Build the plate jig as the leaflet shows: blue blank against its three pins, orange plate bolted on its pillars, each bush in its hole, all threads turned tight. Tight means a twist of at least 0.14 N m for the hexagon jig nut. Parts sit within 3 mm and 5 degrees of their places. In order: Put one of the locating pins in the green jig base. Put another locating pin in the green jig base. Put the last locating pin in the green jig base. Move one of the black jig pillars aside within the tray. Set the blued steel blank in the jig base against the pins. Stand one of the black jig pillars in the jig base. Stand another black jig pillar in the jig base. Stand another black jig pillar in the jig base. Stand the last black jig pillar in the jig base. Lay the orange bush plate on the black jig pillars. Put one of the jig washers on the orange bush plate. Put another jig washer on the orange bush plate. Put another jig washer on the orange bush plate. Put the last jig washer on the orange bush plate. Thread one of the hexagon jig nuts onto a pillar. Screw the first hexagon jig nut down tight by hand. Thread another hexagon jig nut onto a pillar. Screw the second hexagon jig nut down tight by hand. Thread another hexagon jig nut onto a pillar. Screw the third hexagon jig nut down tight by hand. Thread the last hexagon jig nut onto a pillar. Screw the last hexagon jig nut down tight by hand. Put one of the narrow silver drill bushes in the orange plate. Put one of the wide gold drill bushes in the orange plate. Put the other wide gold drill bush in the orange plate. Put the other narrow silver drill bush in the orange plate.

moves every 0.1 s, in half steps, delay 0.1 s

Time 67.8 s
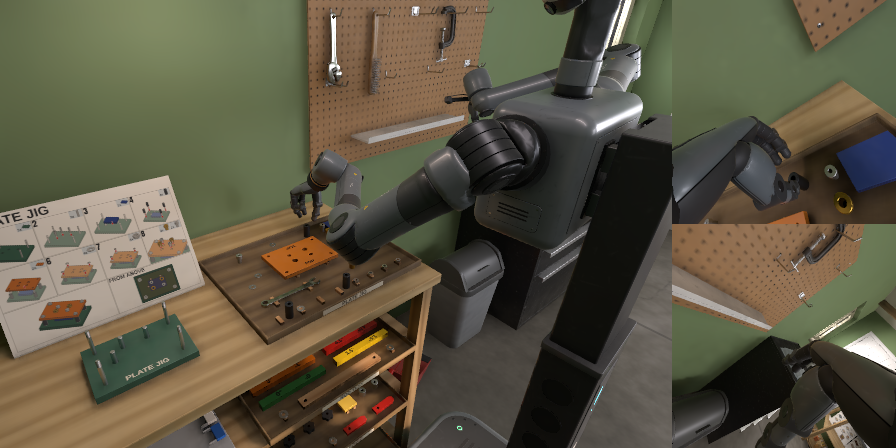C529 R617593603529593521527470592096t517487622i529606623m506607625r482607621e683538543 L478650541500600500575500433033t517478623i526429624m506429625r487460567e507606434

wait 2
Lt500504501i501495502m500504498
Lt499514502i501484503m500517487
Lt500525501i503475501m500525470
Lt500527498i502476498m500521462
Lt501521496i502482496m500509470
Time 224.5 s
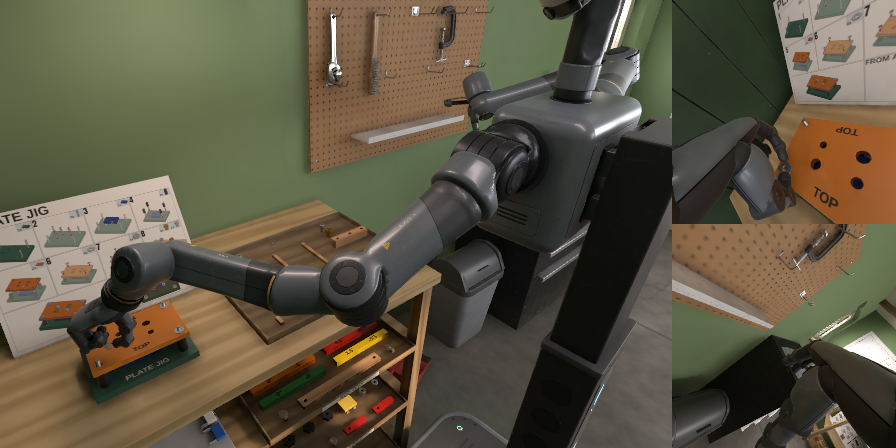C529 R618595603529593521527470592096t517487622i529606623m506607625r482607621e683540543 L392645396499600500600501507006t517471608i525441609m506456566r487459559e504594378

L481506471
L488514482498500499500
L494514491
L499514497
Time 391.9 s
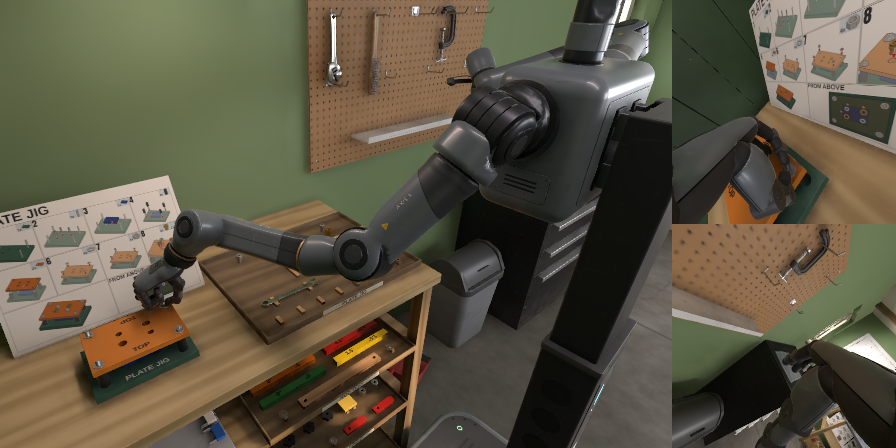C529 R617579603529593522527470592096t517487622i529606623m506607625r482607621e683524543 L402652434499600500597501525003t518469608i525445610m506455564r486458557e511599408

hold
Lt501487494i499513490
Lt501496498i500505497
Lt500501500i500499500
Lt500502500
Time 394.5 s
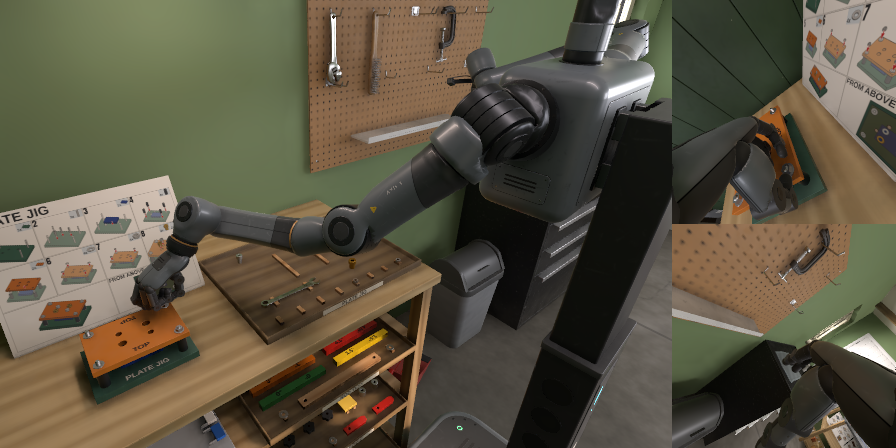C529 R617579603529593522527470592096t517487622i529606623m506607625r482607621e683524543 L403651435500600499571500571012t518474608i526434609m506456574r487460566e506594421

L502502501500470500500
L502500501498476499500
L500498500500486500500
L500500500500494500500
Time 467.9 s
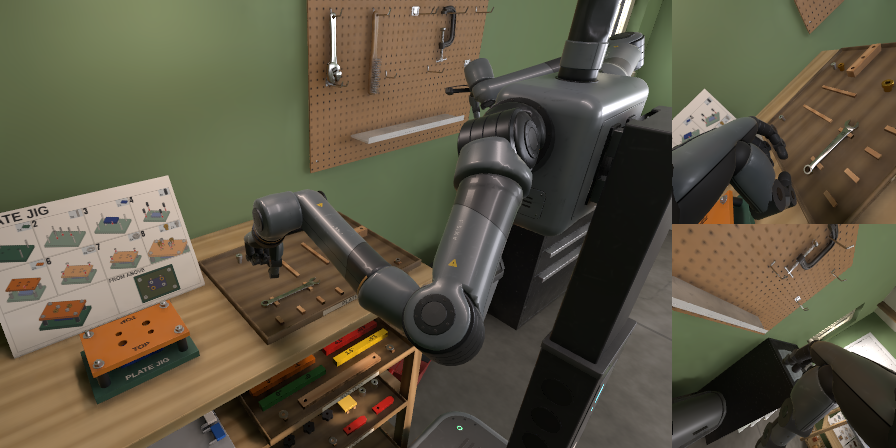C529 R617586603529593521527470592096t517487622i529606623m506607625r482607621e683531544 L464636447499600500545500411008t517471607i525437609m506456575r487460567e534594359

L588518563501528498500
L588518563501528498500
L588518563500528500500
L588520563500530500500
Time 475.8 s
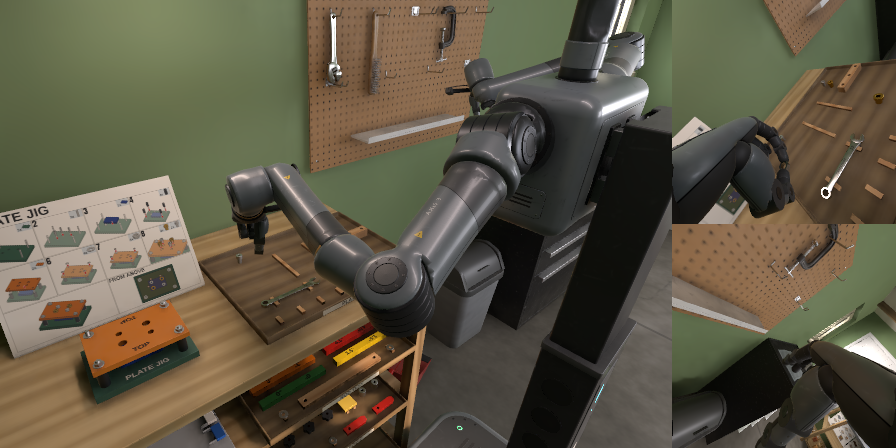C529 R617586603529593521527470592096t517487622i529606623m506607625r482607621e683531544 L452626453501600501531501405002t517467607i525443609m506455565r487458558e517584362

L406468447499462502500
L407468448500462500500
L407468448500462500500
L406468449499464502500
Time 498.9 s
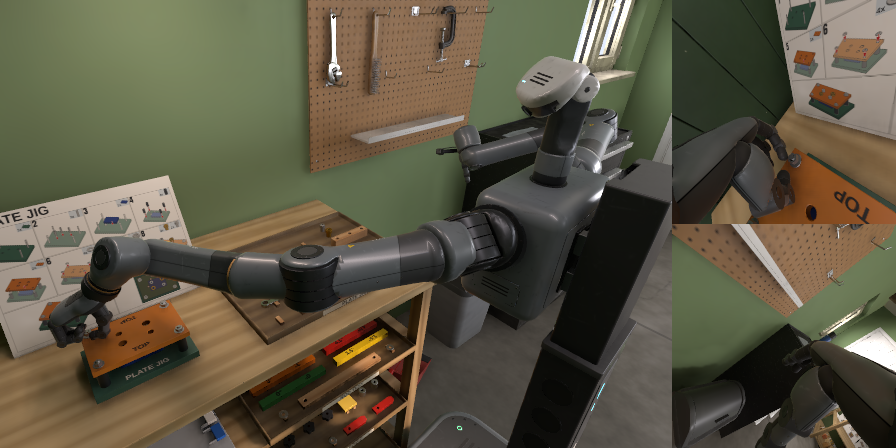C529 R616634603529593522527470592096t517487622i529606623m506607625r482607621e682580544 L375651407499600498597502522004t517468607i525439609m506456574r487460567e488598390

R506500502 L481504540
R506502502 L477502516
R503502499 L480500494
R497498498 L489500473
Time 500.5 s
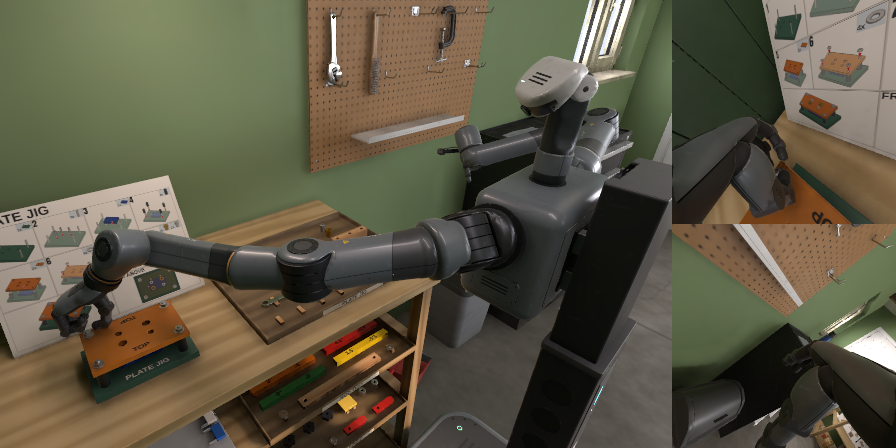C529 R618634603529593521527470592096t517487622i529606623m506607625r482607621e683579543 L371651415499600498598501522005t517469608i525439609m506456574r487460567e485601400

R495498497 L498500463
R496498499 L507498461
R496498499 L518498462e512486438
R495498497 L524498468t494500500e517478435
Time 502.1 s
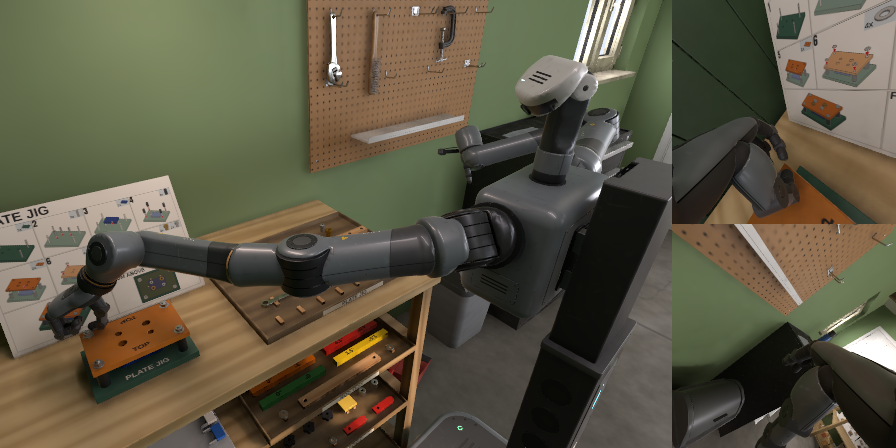C529 R618634604529593521527471592096t517487622i529606623m506607625r482607621e683579543 L371651412499600499598502520006t522470608i525439609m506456574r487460567e485601400

L512498474t496497499
L503502495501500498500
R505504503 L499500512t499500500
R507504504 L499498516
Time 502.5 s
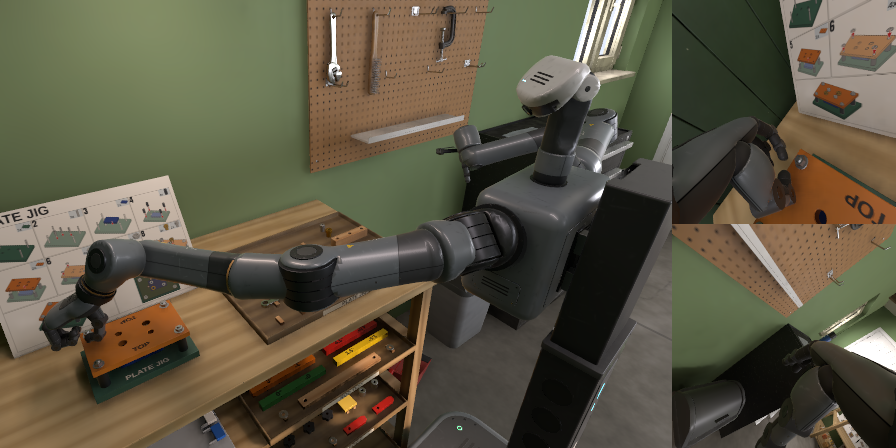C529 R616633602529593522527470592096t517487622i529606623m506607625r482607621e682580544 L373651405499600498597502522005t517469608i525439609m506456574r487460567e487599392

R507500500 L502498508
L500500500500502500500
R499498497 L499500497
L501500498500500500500
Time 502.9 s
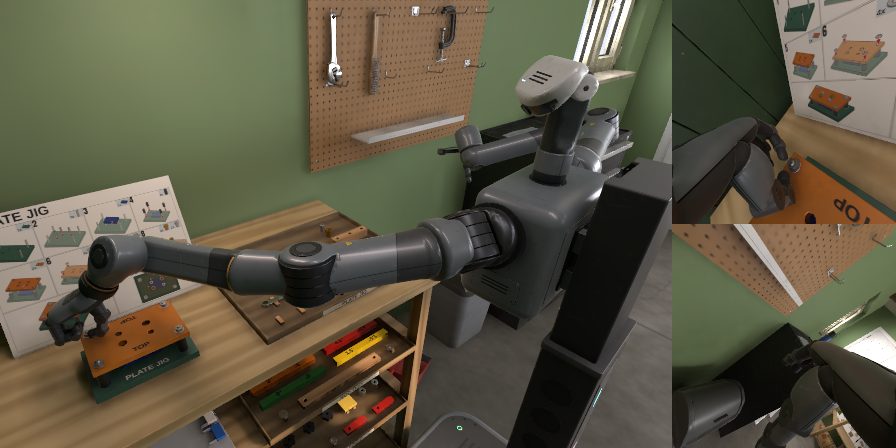C529 R618634603529593521527470592096t517487622i529606623m506607625r482607621e683579543 L373651408499600498598501521005t517469607i525439609m506456574r487460567e487600394

hold
R497502501 L501500496
R498500499 L501500496
hold
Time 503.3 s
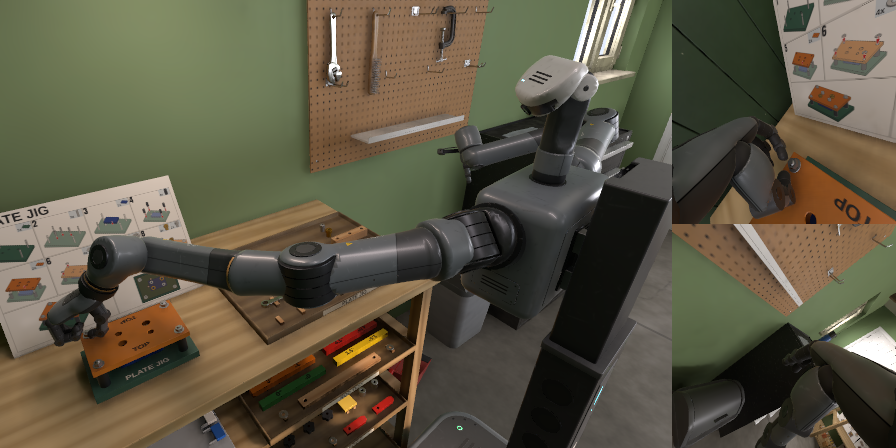C529 R617634603529593521527471592096t517487622i529606623m506607625r482607621e683579544 L373651407499600498598501521005t517469607i525439609m506456574r487460567e487600393

L504500505
L511498512
L510498521
L503500528
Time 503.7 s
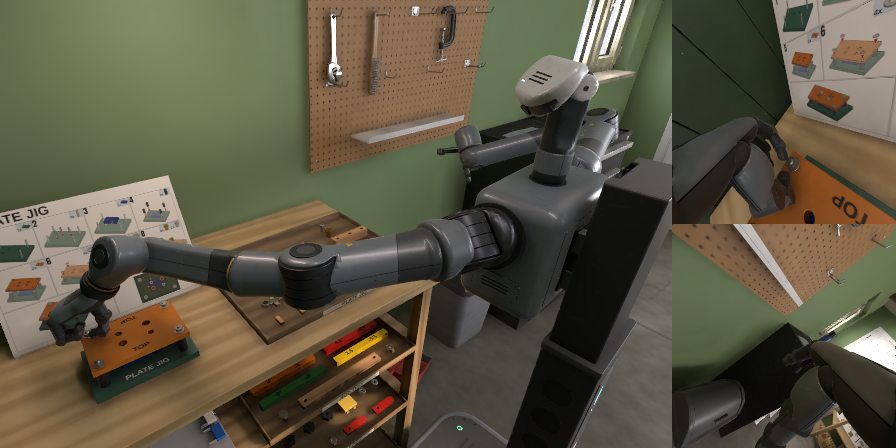C529 R617634603529593521527470592096t517487622i529606623m506607625r482607621e683579544 L374651408499600498598502521005t517469607i525438609m506456574r487460567e487599392

L492502533
L484502528
L479500510i500502499
L481500489
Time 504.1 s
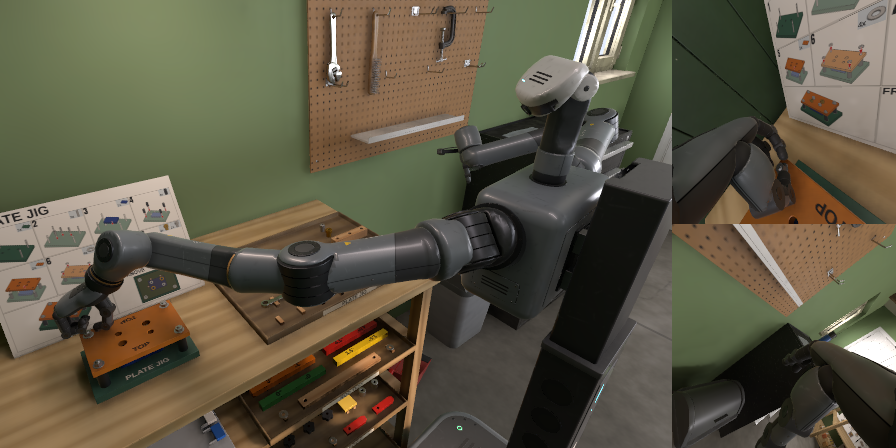C529 R617634603529593521527470592096t517487622i529606623m506607625r482607621e683579544 L373651414499600498598501521005t517469607i525439609m506456574r487460567e486601397

L487500477i500500501
L497500469t500499500
L507500464
R497498498 L517500463t497496499
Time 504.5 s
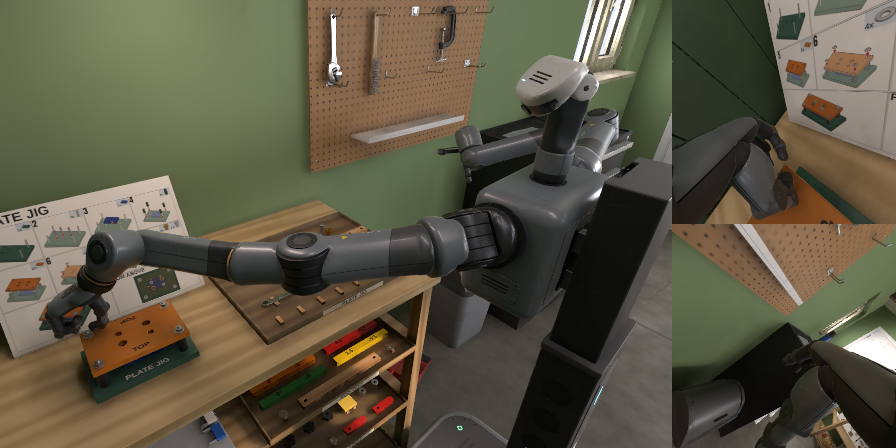C529 R618634603529593521527471592096t517487622i529606623m506607625r482607621e683579543 L370651413499600498598501521008t520472608i525439609m506456574r487460567e484602403

R496496495 L522500471500498500500t497495499
R496496495 L521500497t498497499
R502500501 L513500523500500500500t499500500
L503498538t500501500
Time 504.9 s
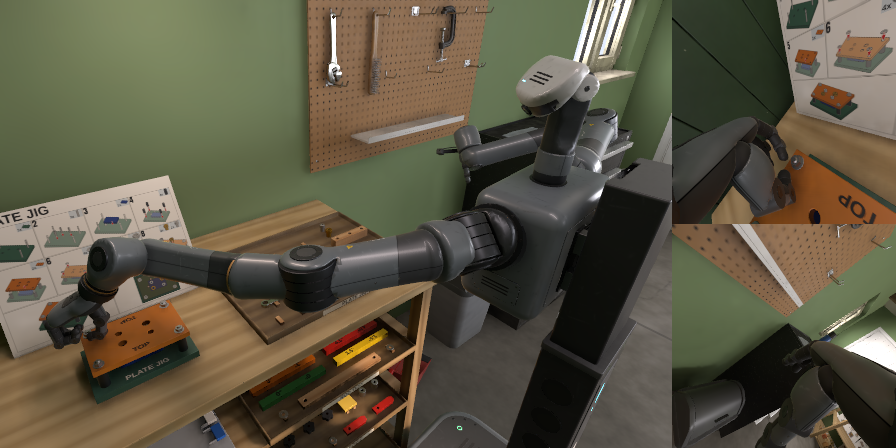C529 R616634602529593522527470592096t517487622i529606623m506607625r482607621e682580544 L374652406499600498597501522004t517468608i525439609m506456574r487460567e487600391

R505502503 L491500542i500500499
R504500501 L482504538
R504502501 L478502514500502500500i500502499
L479500491
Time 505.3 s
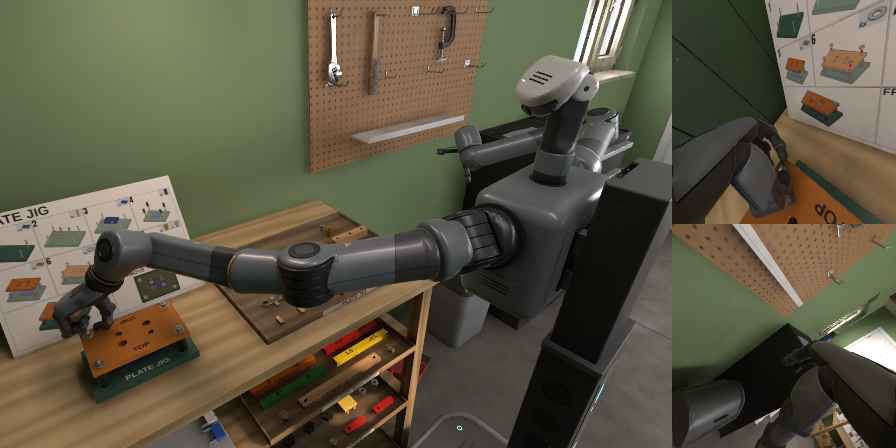C529 R617634603529593521527470592096t517487622i529606623m506607625r482607621e683579543 L373651414499600498598501522005t517469608i525438609m506456574r487460567e486601397

R498498499 L489500473500500500500
R496498499 L500500464
L508498462
R497498498 L516498462i500499500
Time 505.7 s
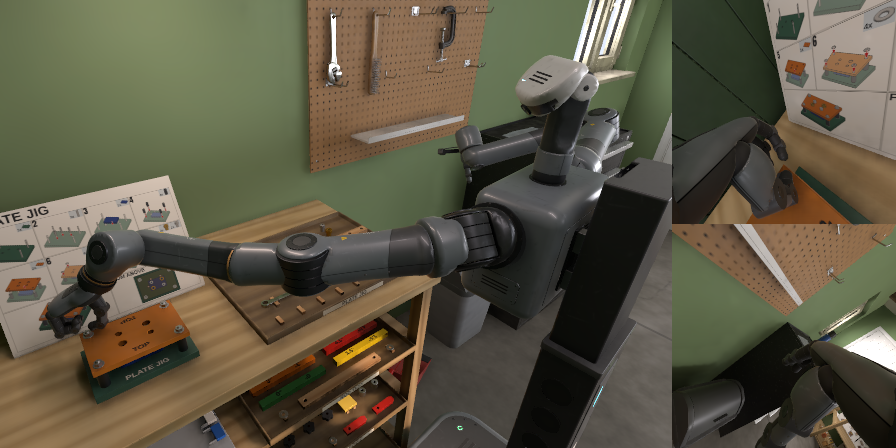C529 R618634603529593521527471592096t517487622i529606623m506607625r482607621e683579543 L370651413499600498598501521007t520471608i525439609m506456574r487460567e485602403

R496496495 L522498471t497496499
R496496495 L521500497t498497499
R500500500 L514500522500500500500t499499500
R504504505 L503498538
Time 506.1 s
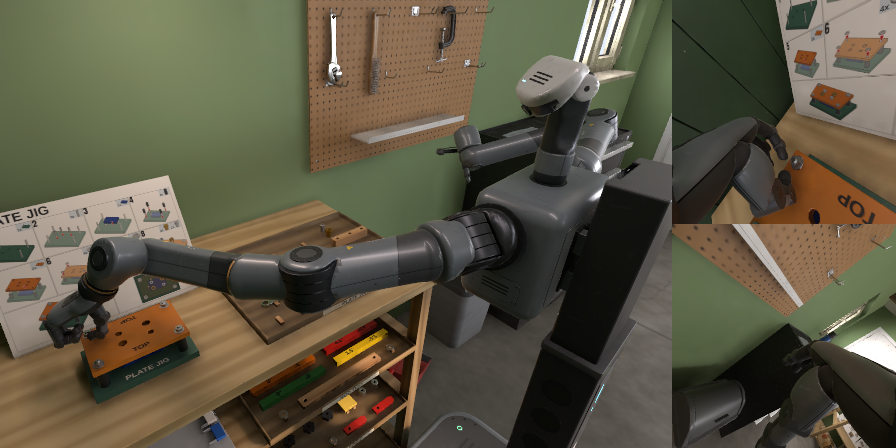C529 R616634602529593522527470592096t517487622i529606623m506607625r482607621e682580544 L374651406499600498598501522005t518468608i525438609m506456574r487460567e487600391

R507502504 L492500533i500501500
R506500502 L486502522
R504502501 L488500499i500503499
L494498491
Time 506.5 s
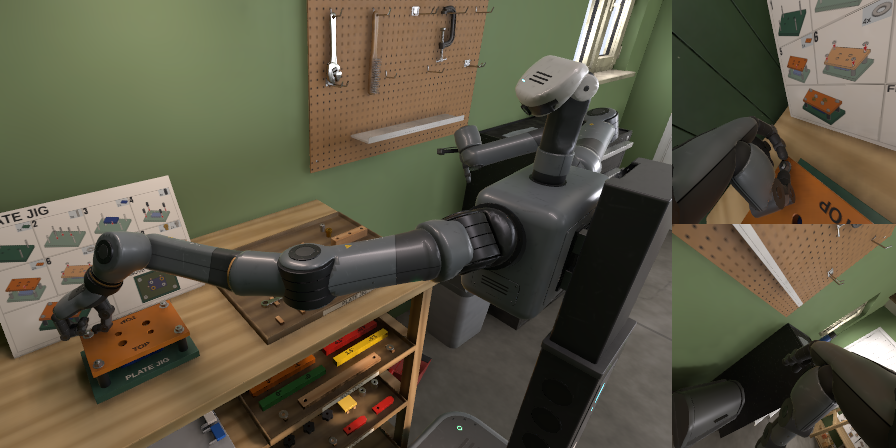C529 R617634603529593521527470592096t517487622i529606623m506607625r482607621e683579543 L373651412499600498598501522005t517468608i525438609m506456574r487460567e486601395

R498498499 L499500490
R496498499 L501500491
L501500496i500499500
hold
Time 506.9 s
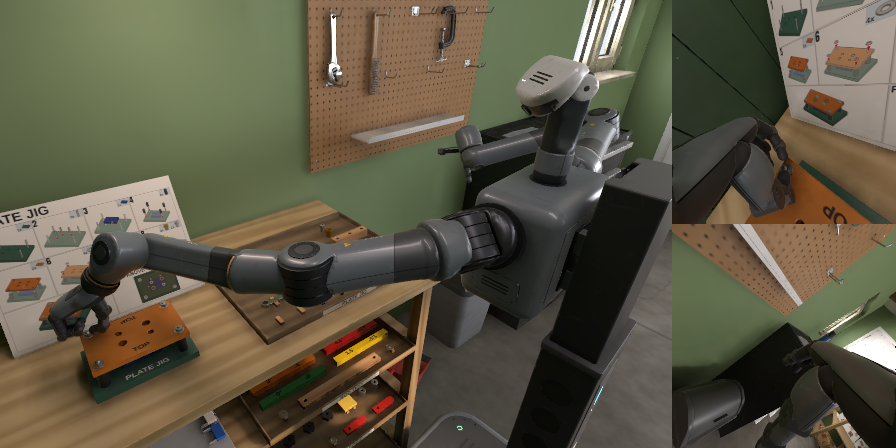C529 R618634603529593521527470592096t517487622i529606623m506607625r482607621e683579543 L372651411499600498598502521004t517468608i525439609m506456574r487460567e486601397

L501498498501506503500t500505500i500495500
L502496494500516507500e509486465
L500496493502524508500
L501498496501526506500
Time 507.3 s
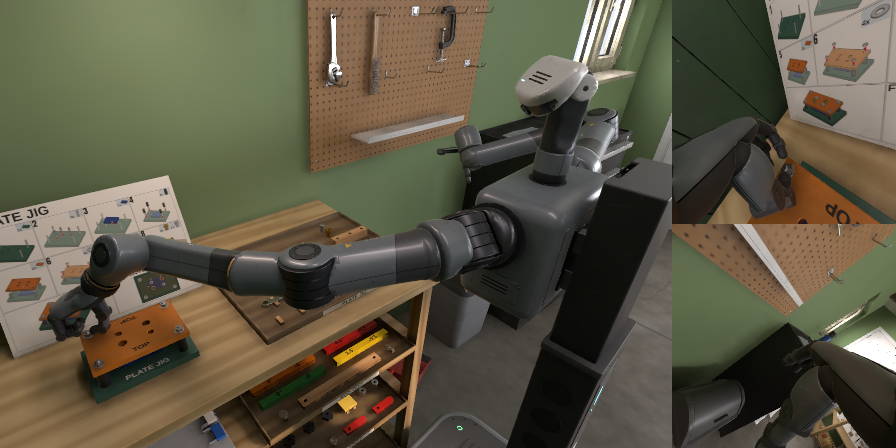C529 R617634603529593521527471592096t517487622i529606623m506607625r482607621e683579544 L372651410496600498599504516010t517472608i526435609m506456574r487460567e487600393

L500498500502524501500
L499498502500520500500
L500500500500514500500
L501500498500508500500
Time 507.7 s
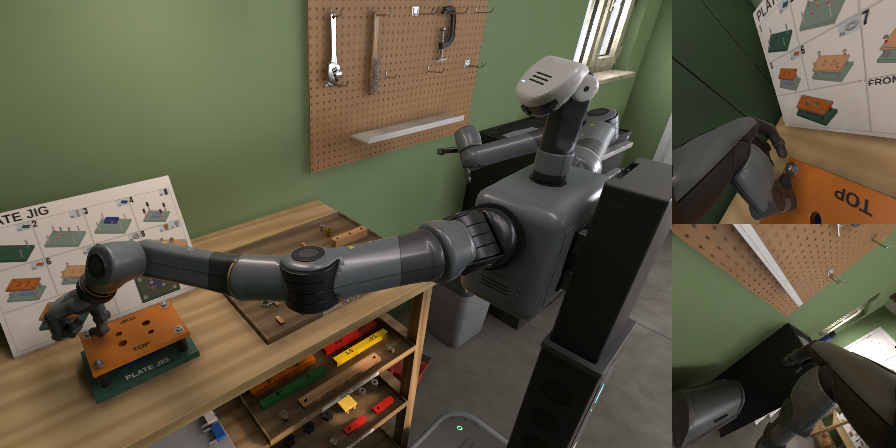C529 R617634603529593521527470592096t517487622i529606623m506607625r482607621e683579544 L372651410494600499600506499012t517473608i526434609m506456574r487460567e488599390

L501500498500504500500
hold
hold
hold
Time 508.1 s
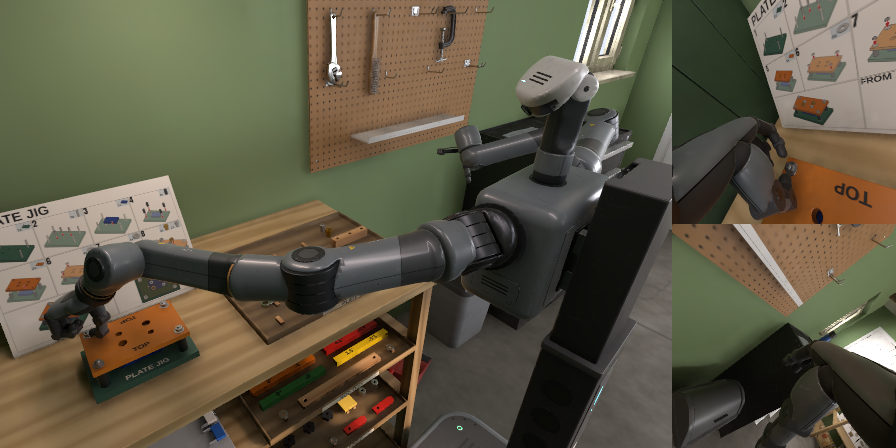C529 R617634603529593521527470592096t517487622i529606623m506607625r482607621e683579544 L372651410494600499600506495012t517473608i526434609m506456574r487460567e488599389

hold
L499500504t501500500
L500502507t501497499i500502499r500500499
L500502507t500499500i500501500r500500501
Lt500498499i500502499r500500499
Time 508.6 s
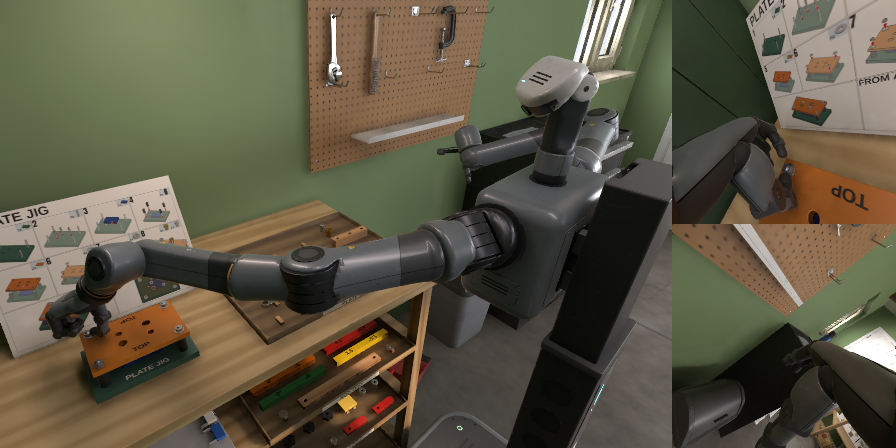C529 R617634603529593521527470592096t517487622i529606623m506607625r482607621e683579544 L372651411494600499600506495010t518472607i526435608m506456574r487460566e488599390

L499500502t500496499i500503499m500500497r500500497
Lt500499500i500502500m500500501r500500501
Lt500497501i500504501r500500501
Lr500500502
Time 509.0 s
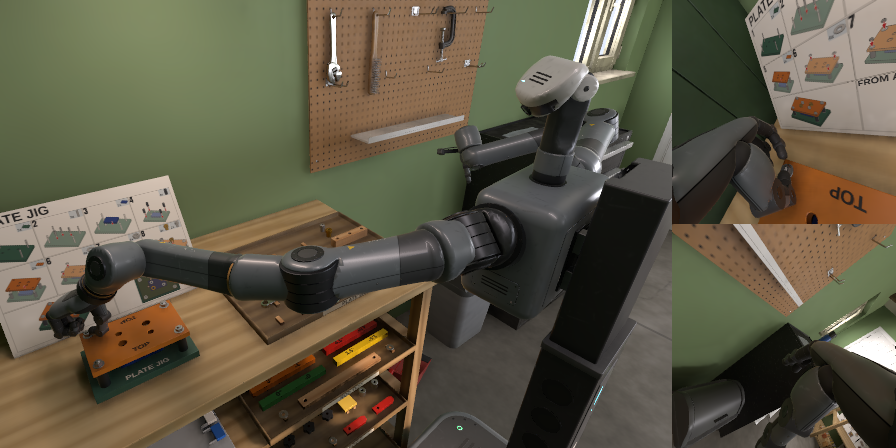C529 R617634603529593521527470592096t517487622i529606623m506607625r482607621e683579544 L372651411494600499600506495006t517470607i525438608m506457574r487460566e488600390

Li500504500
Lt500497500i500505500
Lt500497499i500505500
Lt500501499i500505500
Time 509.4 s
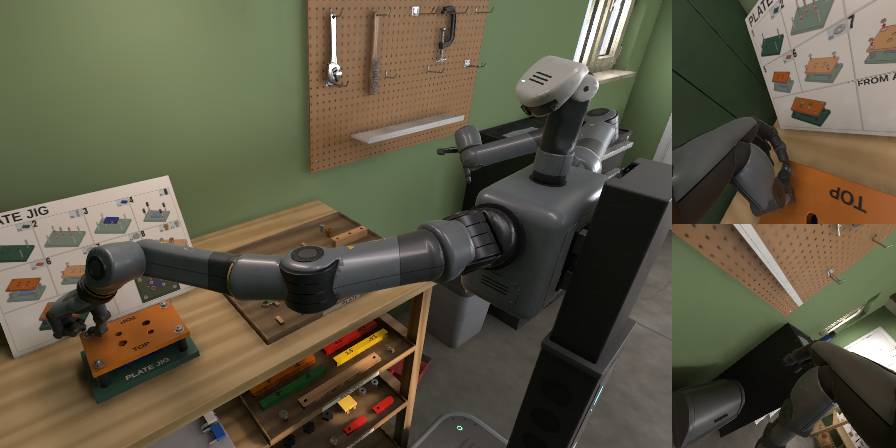C529 R617634603529593521527470592096t517487622i529606623m506607625r482607621e683579544 L372651411494600499600506495001t517467608i525443609m506456575r487460567e488600390

L500500500i500505500
Lt500499500i500500499
Lt501492498i500505497m500500498r500500498
Lt501486494i499510493m500500497r500500497
Lt503483492i499513491m500500497r500500497
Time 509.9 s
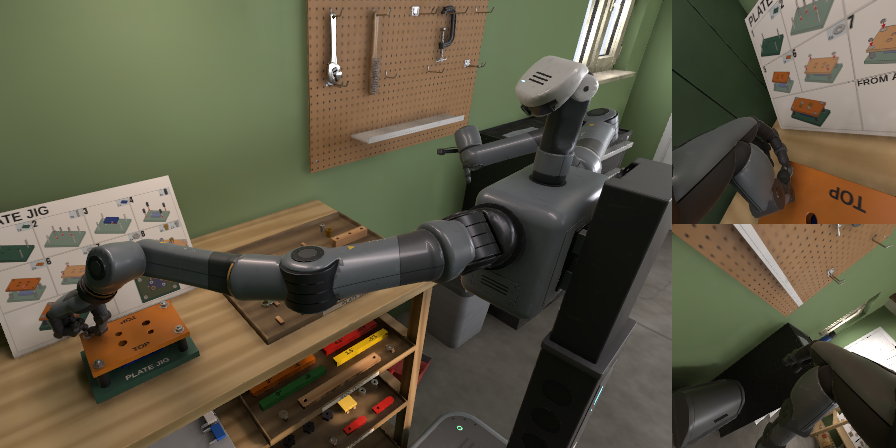C529 R617634603529593521527470592096t517487622i529606623m506607625r482607621e683579544 L372651411494600499600506495000t517467608i525446608m506456574r487460566e488600390

Lt503483491i499514490m500500497r500500497
Lt504482491i499513491m500500497r500500497
L495498497500500500500t504483491i500508495m500500497r500500497
Li499509495m500500497r500500497
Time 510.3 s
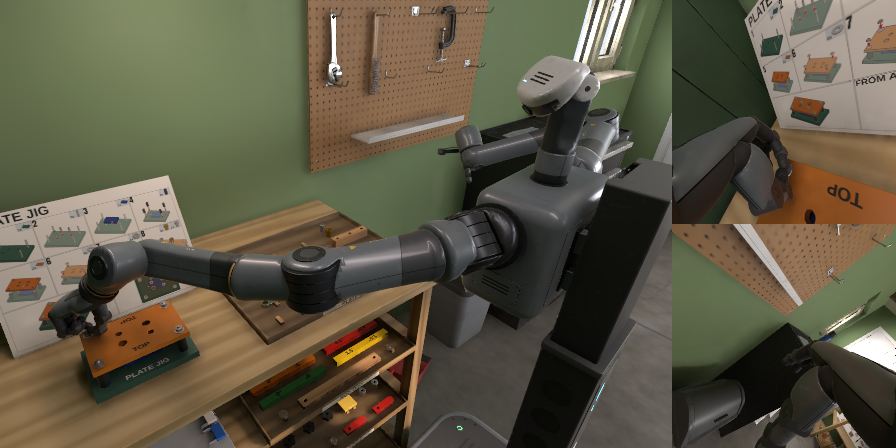C529 R618634603529593521527471592096t517487622i529606623m506607625r482607621e683579544 L373651411494600499600506495000t516464607i524453605m506456570r487460562e488600390

Lt504485493i500508496m500500497r500500497
Lt503487495i499506498m500500497r500499497
L496502499t502491497i500502500m500500497r500499497
Lt502495498i500498501m500500497
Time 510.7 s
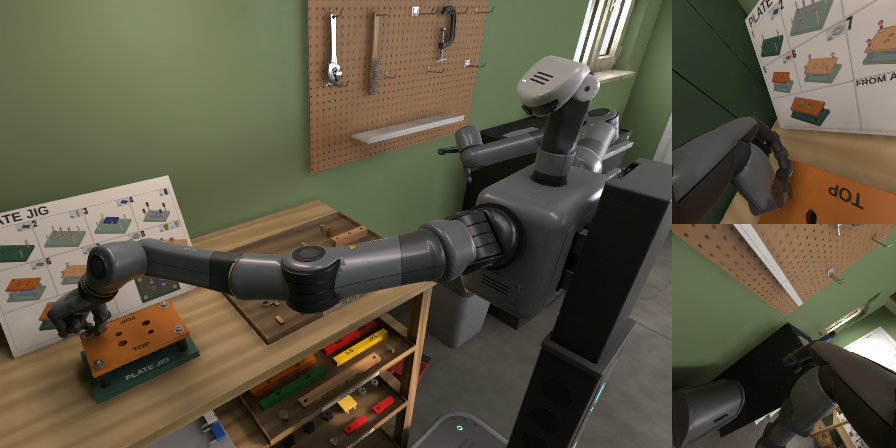C529 R618634603529593521527471592096t517487622i529606623m506607625r482607621e683579544 L373651411494600499600506495000t516464608i524454607m506456566r487459558e488599390

Lt502495498m500499498r500499499
Lt502492497i500501499m500499501r500499502
Lt503486493i499507495m500500503r500500503
L497502501t504480489i499512491m500500502r500500502
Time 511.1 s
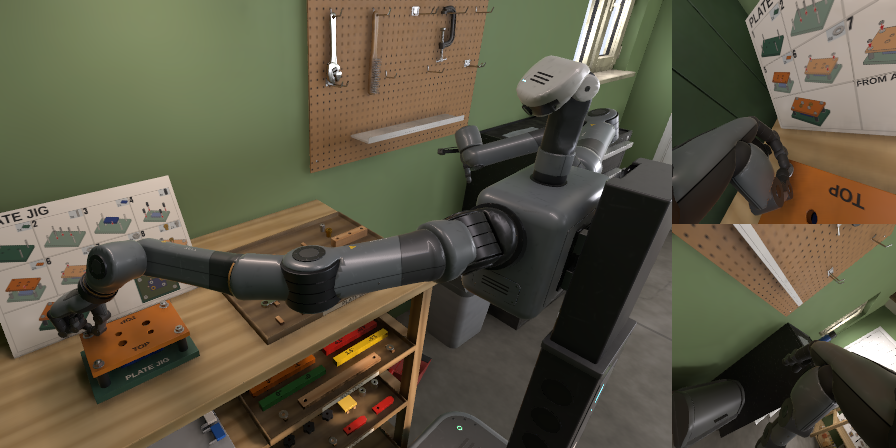C529 R618634603529593521527471592096t517487622i529606623m506607625r482607621e683579544 L373651411494600499600506495000t516464608i524453607m506455565r487458558e488599390

Lm500500499r500500499
Lt505480489i499512491r500499498
Lm500500498
Lt505481489
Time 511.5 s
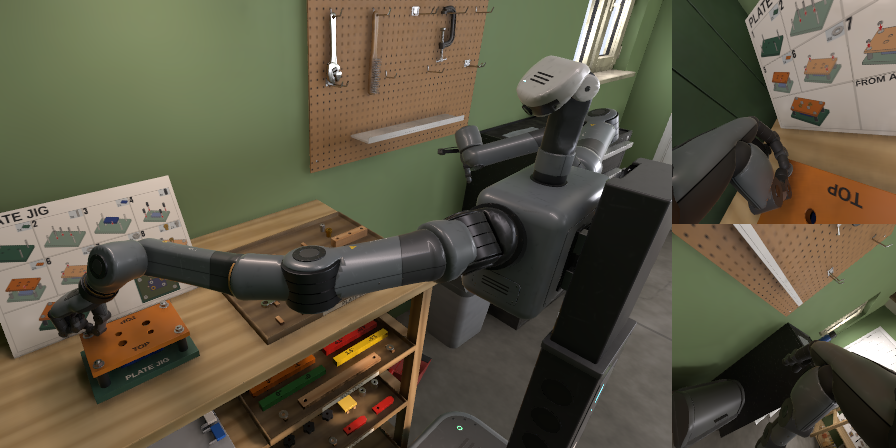C529 R618634603529593521527471592096t517487622i529606623m506607625r482607621e683579544 L373651411494600499600506495000t515463608i524454607m506456565r486457557e488599390

Lt505486492i500506494m500500501r500501501
Lt503498497i501493499m500500506r500501505
Lt502508501i501485502m500499507r500502508
Lt502510500i502482503m500500506r500502507
Lt501510500m500500505r500501505
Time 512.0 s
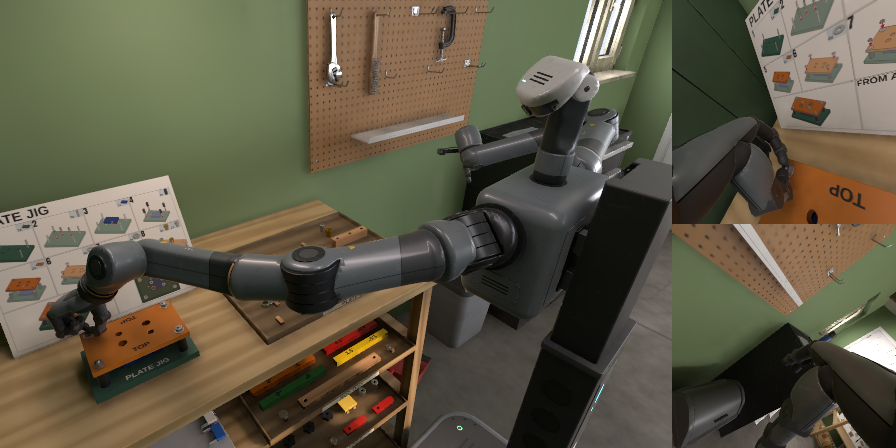C529 R617634603529593521527470592096t517487622i529606623m506607625r482607621e683579544 L373651411494600499600506495000t516466608i525444607m506455570r487459564e488599390

Lt501505500m500501504
Lt500501500
Lt500499500
Li500501500
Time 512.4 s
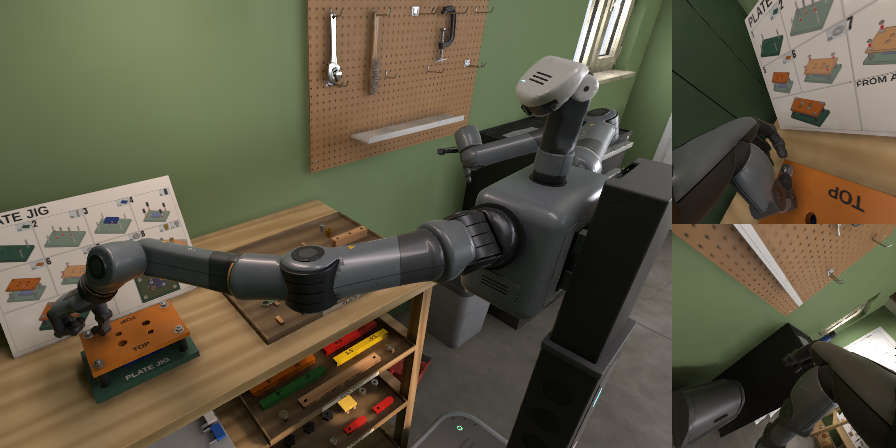C529 R617634603529593521527470592096t517487622i529606623m506607625r482607621e683579544 L373651411494600499600506495011t517473608i526435609m506456575r487460567e488600390

hold
hold
R500500500
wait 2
L498502499
L498504499
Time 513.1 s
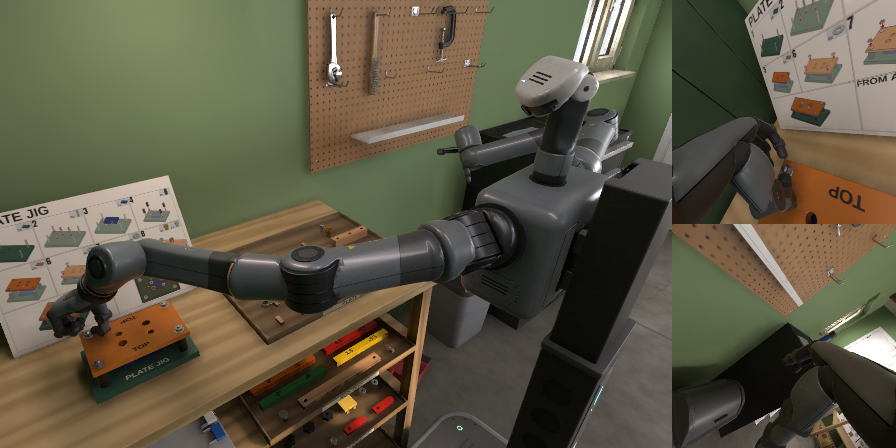C529 R617634603529593521527470592096t517487622i529606623m506607625r482607621e683579544 L372651411494600499600506495010t517472608i526436609m506456575r487460567e488599390

L497504501
hold
hold
hold
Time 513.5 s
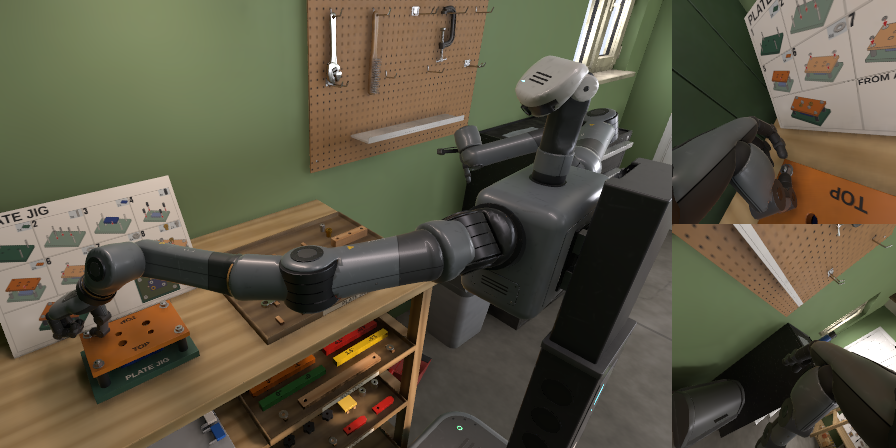C529 R617634603529593521527470592096t517487622i529606623m506607625r482607621e683579544 L372652411494600499600506495010t517472608i526436609m506456575r487460567e487600391

Lt500496500i499505500
hold
Lt500496500i499506500
Li499506500
Lt500503500i499506500
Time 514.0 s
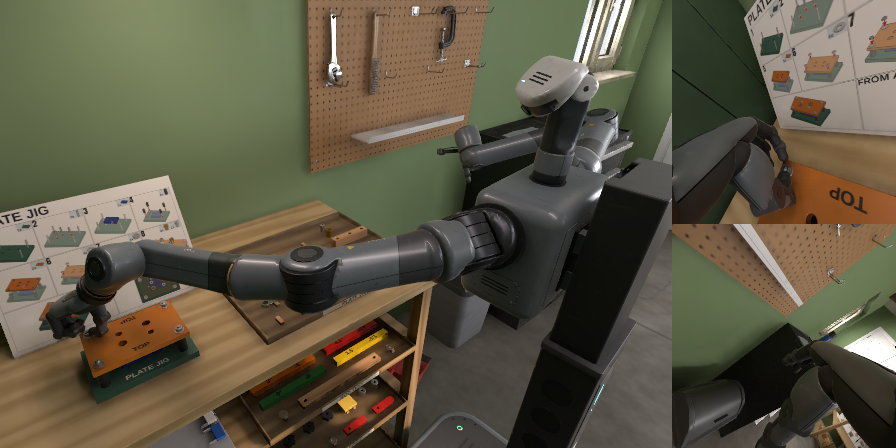C529 R617634603529593521527470592096t517487622i529606623m506607625r482607621e683579544 L372652411494600499600506495004t517469608i525441609m506456575r487460567e487600391

Li499506500
Lt501498499i500503498
Lt501495499i500503497m500500498r500500498
L503502499t501494499i500504497m500500497
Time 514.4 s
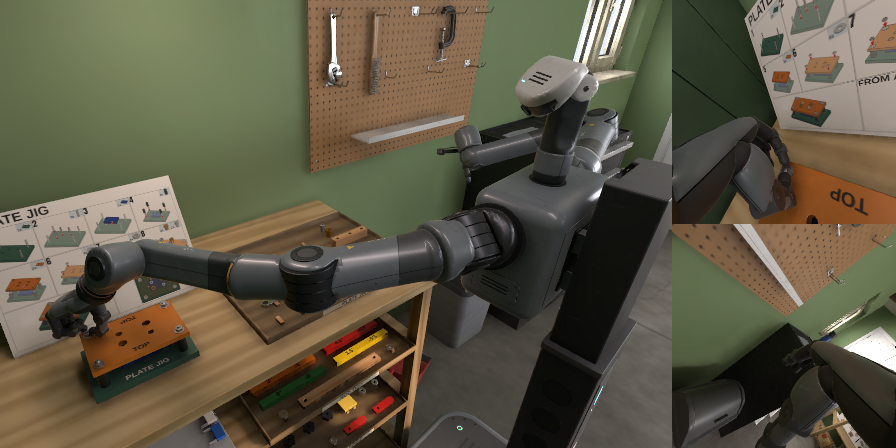C529 R617634603529593521527470592096t517487622i529606623m506607625r482607621e683579544 L372652411494600499600506495003t517470608i525446610m506456575r487460567e487600391

Lr500500497
Lt500495498i499506496m500500497
Li499507496r500500498
Lt500494498m500500498r500499498
Li500508495
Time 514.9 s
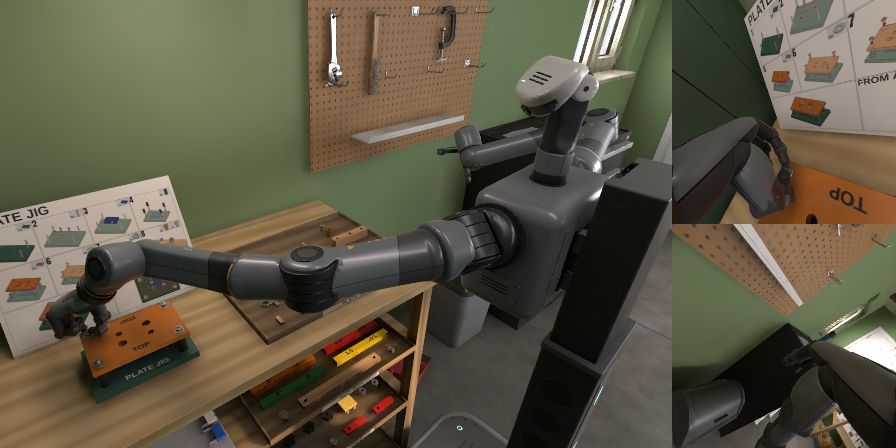C529 R617634603529593521527470592096t517487622i529606623m506607625r482607621e683579544 L372652411494600499600506495001t517468607i525445610m506456570r487460563e487600391

Lt501493497i499509495m500500499r500499498
Lm500500499
Lt501492497i499510494m500500499
hold
Lt501491496i499511493m500500499r500500499
hold
Lt502489495i499512492m500500498
L500502500500506500500
L500502500500518500500
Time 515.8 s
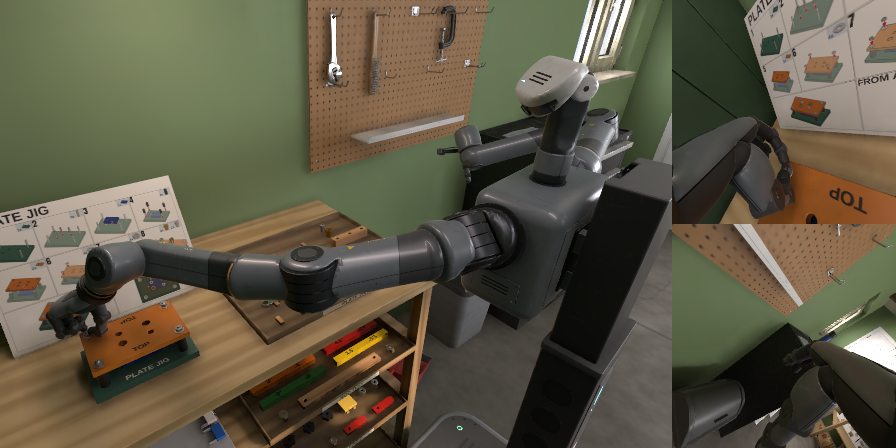C529 R617634603529593521527470592096t517487622i529606623m506607625r482607621e683579544 L372652411494600499600506494001t517468607i525445610m506456567r487459560e487600391

L500502500500526500500t502488494i499514491r500499499
L500502500500530500500
L500502500500530500500t502486494i499515490m500499499r500500498
L500502500500530500500
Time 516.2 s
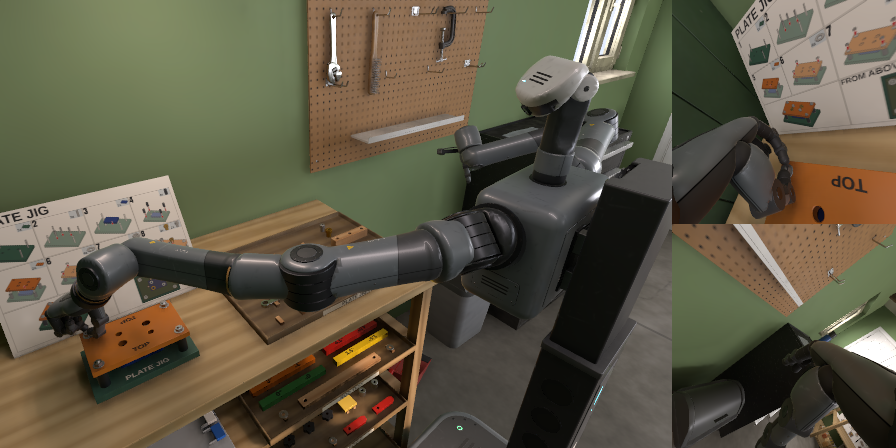C529 R617634603529593521527470592096t517487622i529606623m506607625r482607621e683579544 L372652411494600500597505476001t518468607i525445610m506456567r487458559e487600393

L500502500500522500500
Lm500500498r500499499
Lt502485493i499516489
Lt502484492i499517488
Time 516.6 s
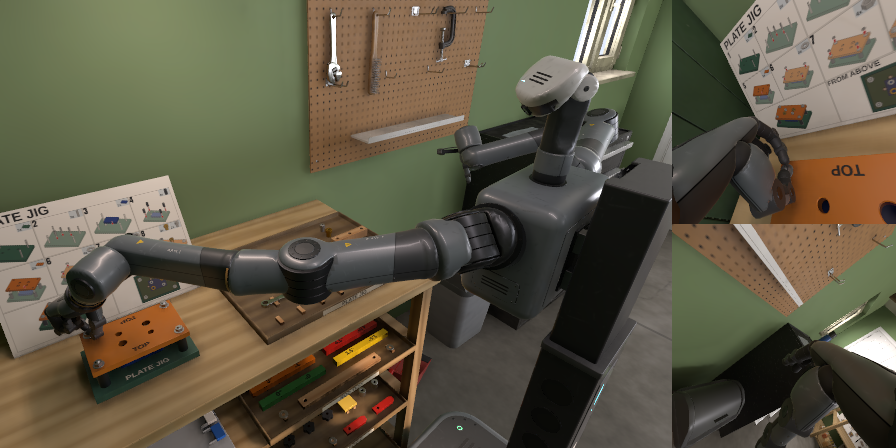C529 R617634603529593521527470592096t517487622i529606623m506607625r482607621e683579544 L372652411494600501593505464002t518468608i525445610m506455565r486458557e486601398

Lm500500499r500500499
Lt501492497i499509495
Lt501500500i500501500m500500501r500500501
Lt500501500i500499500m500500501r500500501
Lt500502500i500498500
Lt500503500i500497500
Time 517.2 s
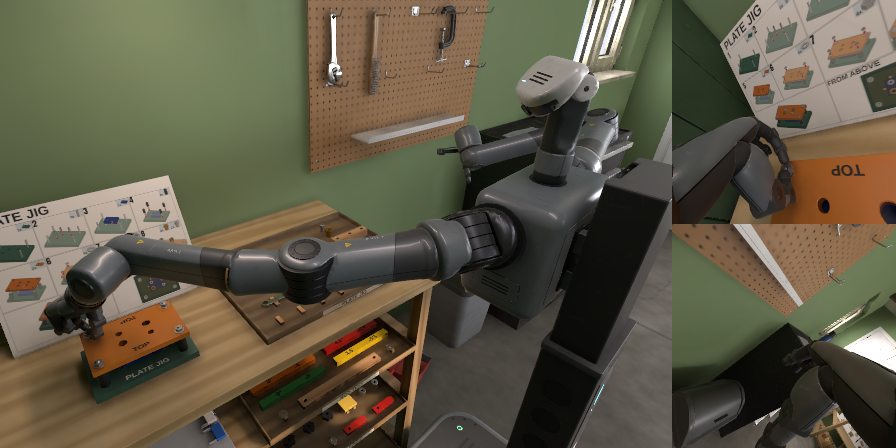C529 R617634603529593521527470592096t517487622i529606623m506607625r482607621e683579544 L372652411494600501593505464002t518468608i525445610m506455564r486457557e486601398

Lt500504500i500497500
Lt500506500i501491500m500501504r500501503
Lt500503500i501492499m500501507r500501505
Lt499500500i501495499m500501507r500501505
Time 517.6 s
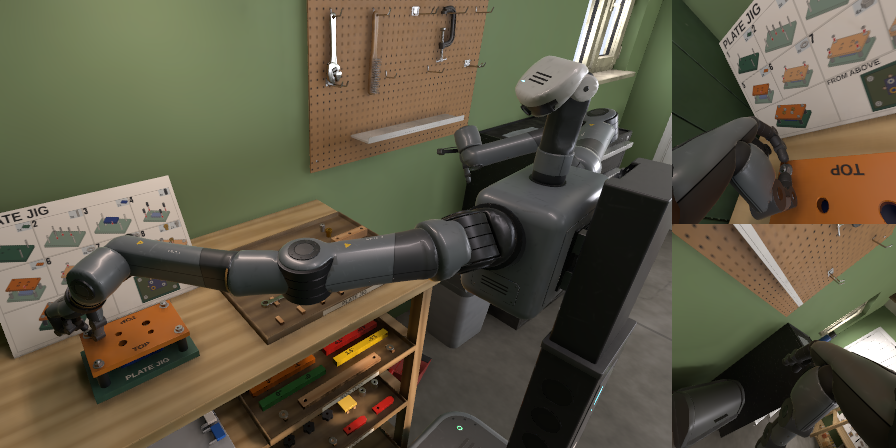C529 R617634603529593521527470592096t517487622i529606623m506607625r482607621e683579544 L372652411495600500593505464009t518473607i525440610m506456566r487458558e486601398

Lm500500505r500501505
Lt500499500m500500503r500501504
Lm500500502r500501503
hold
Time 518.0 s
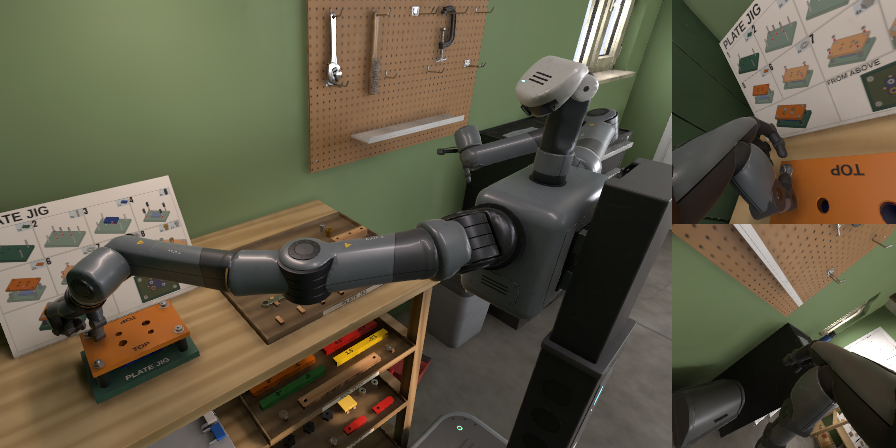C529 R617634603529593521527470592096t517487622i529606623m506607625r482607621e683579544 L372652411495600500593505464011t517473607i526435609m506457573r487459565e486601398

hold
L499494497500486500500t500501500i500499500
L501492496500472500500
L502494497500464500500
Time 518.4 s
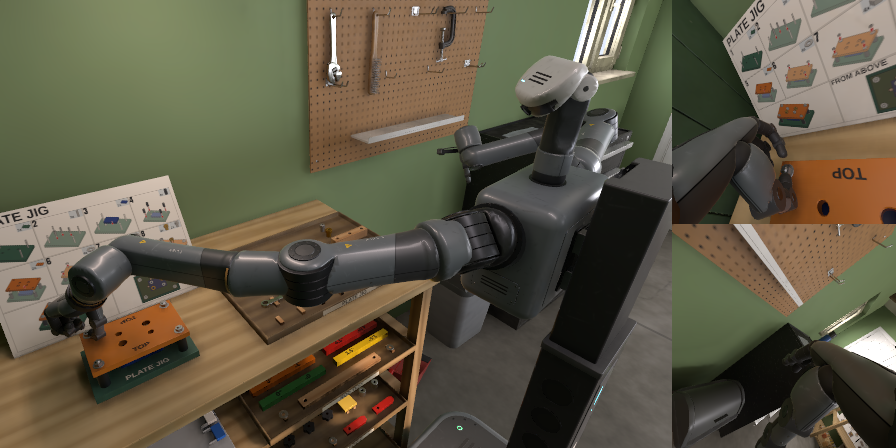C529 R617634603529593521527470592096t517487622i529606623m506607625r482607621e683579544 L372651411495600500595505471012t517473607i526434609m506457574r487460566e486601396

L503498499500464500500
L500500500500464500500
L499500502500464500500
L499500502500464500500
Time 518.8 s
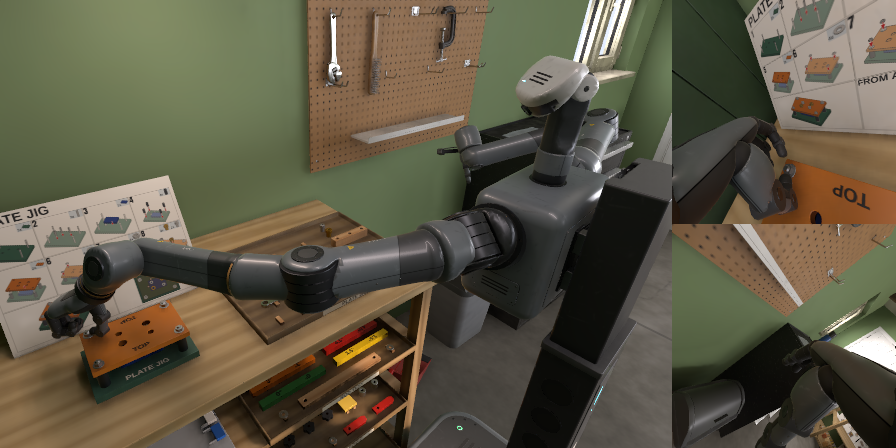C529 R617634603529593521527470592096t517487622i529606623m506607625r482607621e683579544 L372651410495600499600505497012t517474607i526434609m506457574r487460566e488600391

L502500501500464500500
L503500499500464500500
L501502498499464502500
L500502500499464502500
